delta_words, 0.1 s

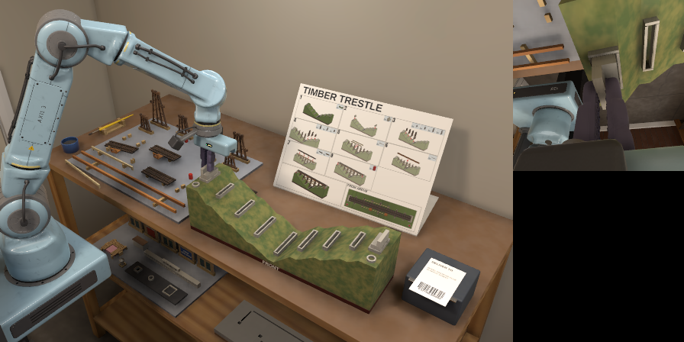R -136 685 1064, -8 99 -9, 82 1 -58, 7. Base. Camera 851, -1 55 83, 100 2 0

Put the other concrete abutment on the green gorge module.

R down 4 close 7 B500500500
